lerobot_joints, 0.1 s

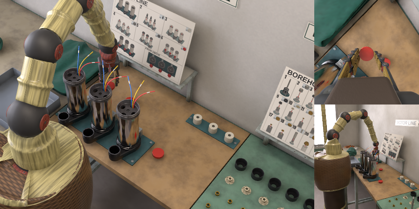R joints -16 40 29 86 17 18 -49, 622 201 93, 10 12 -99, 77 -64 0, 50. Torso joints 385. Base. Camera -481 -851 1594, 56 39 -73, 60 -80 4
{"j1.pos": -16.5, "j2.pos": 40.1, "j3.pos": 28.9, "j4.pos": 86.0, "j5.pos": 16.6, "j6.pos": 17.6, "j7.pos": -49.5, "grip.pos": 38, "t1.pos": 384.7, "forward.pos": 0.0, "left.pos": 0.0, "turn_left.pos": 0.0}

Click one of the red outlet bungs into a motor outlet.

{"j1.pos": -16.2, "j2.pos": 35.4, "j3.pos": 26.3, "j4.pos": 89.3, "j5.pos": 10.8, "j6.pos": 22.2, "j7.pos": -40.0, "grip.pos": 30, "t1.pos": 384.8, "forward.pos": 0.0, "left.pos": 0.0, "turn_left.pos": 0.0}
